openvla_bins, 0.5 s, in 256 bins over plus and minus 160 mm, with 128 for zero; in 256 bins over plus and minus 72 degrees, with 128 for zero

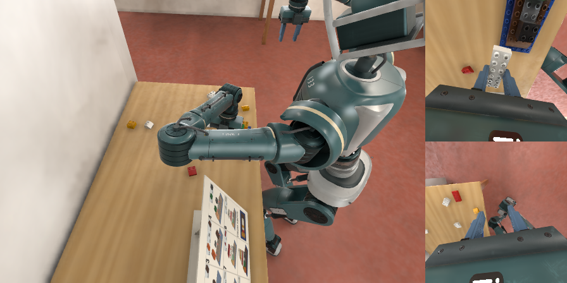R 324 -447 990, -2 60 80, 100 -5 6, 50. L 42 1 889, -8 75 66, 95 26 -18, 30. Base. Camera 815, 2 -61 -79

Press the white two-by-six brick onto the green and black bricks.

128 128 128 128 128 128 117 181 79 167 128 123 122 3 128 128 128
